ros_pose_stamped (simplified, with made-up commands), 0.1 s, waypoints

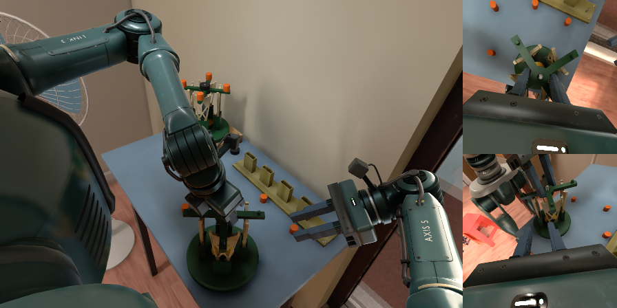R 442 -109 983, -66 56 -50, 65 76 0, 32. L 355 10 973, 33 3 -94, 9 -100 0, 40. Base. Camera 120 -270 1430, 51 58 -64, 77 -63 4
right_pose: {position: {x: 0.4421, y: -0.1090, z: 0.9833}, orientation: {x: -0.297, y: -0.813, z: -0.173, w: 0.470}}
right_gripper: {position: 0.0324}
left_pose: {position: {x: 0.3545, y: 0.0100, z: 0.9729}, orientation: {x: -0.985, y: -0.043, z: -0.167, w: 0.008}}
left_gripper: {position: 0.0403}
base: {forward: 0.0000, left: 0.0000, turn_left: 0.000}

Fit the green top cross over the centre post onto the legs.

right_pose: {position: {x: 0.4417, y: -0.1093, z: 0.9832}, orientation: {x: -0.300, y: -0.811, z: -0.176, w: 0.470}}
left_pose: {position: {x: 0.3552, y: 0.0109, z: 0.9696}, orientation: {x: -0.985, y: -0.036, z: -0.168, w: 0.006}}
left_gripper: {position: 0.0284}
base: {forward: 0.0000, left: -0.0001, turn_left: 0.000}
